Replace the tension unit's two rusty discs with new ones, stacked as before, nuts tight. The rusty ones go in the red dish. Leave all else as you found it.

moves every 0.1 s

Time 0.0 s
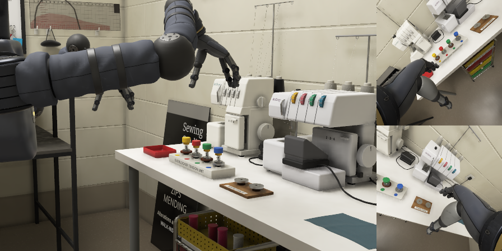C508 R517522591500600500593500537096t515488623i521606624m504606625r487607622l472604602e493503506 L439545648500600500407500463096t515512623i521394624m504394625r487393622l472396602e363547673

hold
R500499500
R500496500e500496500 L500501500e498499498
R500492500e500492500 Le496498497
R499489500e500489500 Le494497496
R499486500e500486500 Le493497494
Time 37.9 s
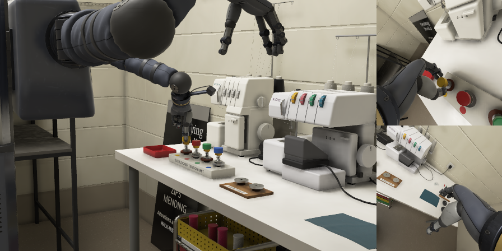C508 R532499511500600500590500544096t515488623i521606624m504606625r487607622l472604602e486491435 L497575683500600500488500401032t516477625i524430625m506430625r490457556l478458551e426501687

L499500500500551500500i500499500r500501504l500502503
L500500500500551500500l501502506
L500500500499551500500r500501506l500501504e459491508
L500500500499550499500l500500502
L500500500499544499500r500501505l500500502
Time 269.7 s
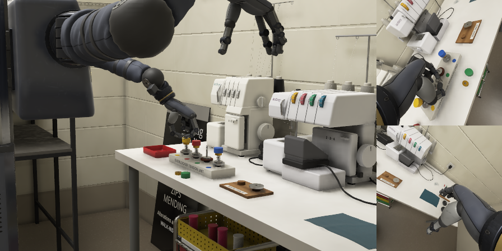C508 R532499511500600500590500544096t515488623i521606624m504606625r487607622l472604602e486491435 L494573651500600501401500515003t518467606i519442608m506456564r490458558l478459552e403500692

L477539497499509500500e489509500
L488543498e501513499
L495540499500502500500e507516498
L498532499
L499523500
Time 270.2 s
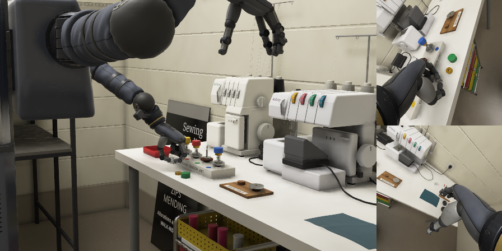C508 R532499511500600500590500543096t515488623i521606624m504606625r487607622l472604602e486491435 L487592649500600500403500524003t518467606i519442608m506456564r490458558l478459552e402506691

L500516500
L500511500
L501506501
L500503500
L500501500
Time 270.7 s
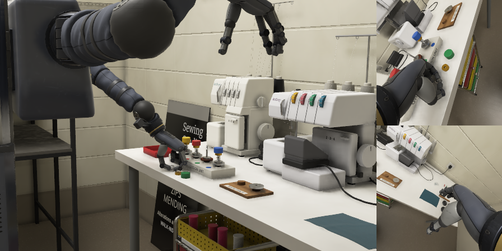C508 R532499511500600500590500544096t515488623i521606624m504606625r487607622l472604602e486491435 L487599649500600500403501523003t518467606i519442608m506456564r490458558l478459552e404510690

hold
hold
hold
Lt500499500i501503499
Lt500500501i500501500
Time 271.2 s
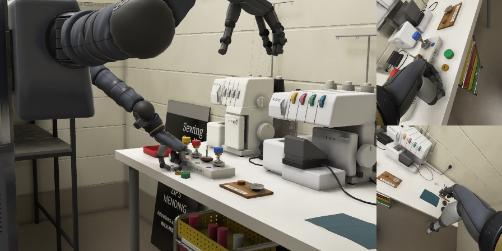C508 R532499511500600500590500544096t515488623i521606624m504606625r487607622l472604602e486491435 L487599649500600500403500523003t518467607i519442609m506456564r490458558l478459552e404510690

Lt500502500i500498500
Lt500503500i499497500
Lt500504501i499496500
Lt500507500i499491500m500501502r500500502l500500502
Lt499507500i499490499m500501506r500502503l500500503
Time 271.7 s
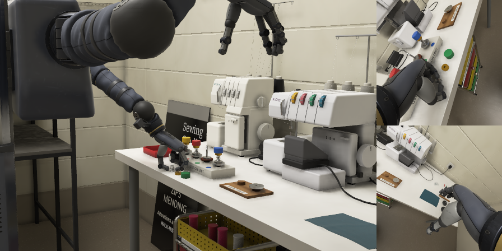C508 R532499511500600500590500543096t515488623i521606624m504606625r487607622l472604602e486491435 L487599650500600500403500523011t518472607i518437609m506456565r490459558l478459553e404510690

Lt499504499i499493499m500501507r500501506l500500503
Lm500500506l500500503
Lm500500504
L500498500r500500502l500500502
L500494500r500500502
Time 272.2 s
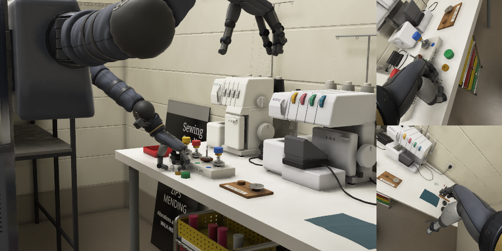C508 R532499511500600500590500544096t515488623i521606624m504606625r487607622l472604602e486491435 L487598649500600500403500523018t517476606i517430608m506457573r490460565l478459558e404510690

L500488500l501502502
L499482500m500500501
L500475500l500501501
L502468500500499501500l500500501
L507463501500497500500
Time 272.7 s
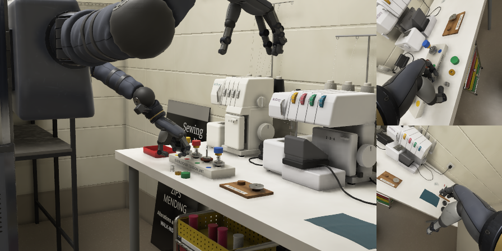C508 R532499511500600500590500544096t515488623i521606624m504606625r487607622l472604602e486491435 L487585650500600500402500522018t517476606i517430608m506457574r490460566l478461560e401504691

L515462501500495500500
L524468503500491500500e515488500
L534479504500488500500
L538490505500487500500
L537497505500487500500
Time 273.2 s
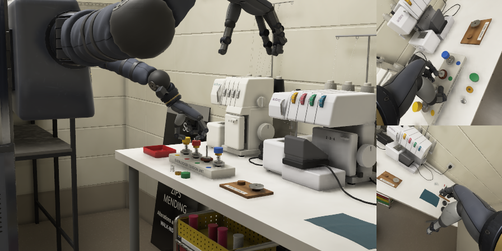C508 R532499511500600500590500544096t515488623i521606624m504606625r487607622l472604602e486491435 L503573652500600500400500503018t517476606i517430608m506457574r490460566l479461560e410500691

L533500504500488500500
L527502503500490500500
L519504503500492500500
L512506502500495500500
L506506501
